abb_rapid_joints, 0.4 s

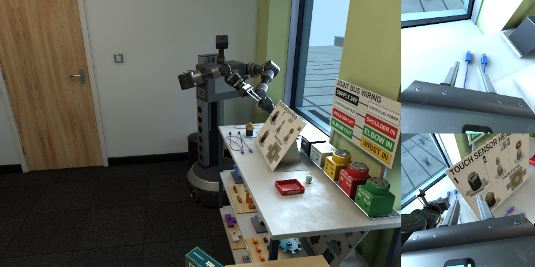R joints 102 37 -81 111 -59 -22 -53, 639 -112 1066, 69 45 -56, 55 -84 0, 40. L joints 106 -11 -135 78 -74 -19 35, 684 121 864, 66 43 -62, 55 -84 0, 40. Torso joints 627. Base. Camera 2076 -1309 1601, -81 45 -38, 49 87 -2
T_ROB_R: MoveAbsJ [102.1,37.1,-81.1,110.9,-58.9,-21.5,-52.9], vmax, fine, tool0;
T_ROB_R: g_MoveTo 39.9;
T_ROB_L: MoveAbsJ [105.9,-11.4,-135.1,77.8,-73.9,-18.9,34.5], vmax, fine, tool0;
T_ROB_L: g_MoveTo 40.5;
Set_torso [627.5];
Set_base [0.0,0.0,0.0];

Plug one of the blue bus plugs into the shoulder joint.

T_ROB_R: MoveAbsJ [102.1,37.1,-81.1,110.8,-58.8,-21.5,-53.0], vmax, fine, tool0;
T_ROB_L: MoveAbsJ [104.9,-11.4,-135.7,75.3,-73.1,-18.7,32.9], vmax, fine, tool0;
